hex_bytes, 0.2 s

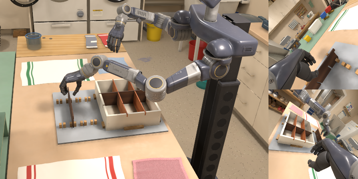R -47 798 1770, -8 99 -13, -23 -14 -96, 26, tips 15 26 124, 21 67 126, 3 67 125, -12 67 122, -28 70 110. L -261 883 1414, -18 98 -6, 98 17 -12, 25, tips 15 -27 124, 21 -67 125, 4 -67 125, -12 -68 122, -28 -70 109. Base. Camera 1007, 3 51 86, 100 -7 0

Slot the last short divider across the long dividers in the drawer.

7D67B67D88097F384FB998008008008008008008008008008008008008008008008107F886C800800800BC2800800800800800800800800800800800800800800800800800800
